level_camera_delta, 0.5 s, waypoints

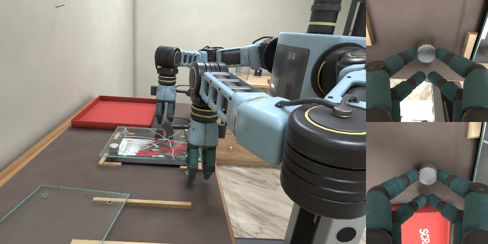R -41 315 837, 0 100 0, -7 0 -100, 19, tips 19 -16 131, 19 19 131, -19 6 127, -19 -7 127. L 58 316 515, 0 100 0, -4 0 100, 20, tips 18 18 131, 19 -19 131, -19 -9 129, -19 9 129. Base. Camera 1118, 2 35 94, 100 -7 0

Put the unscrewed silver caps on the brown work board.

R501515501500502500487t500500500i500498500m500502501r500498501 L501516500500502500486t500499500i500500500m500498501r500502501 B500500500
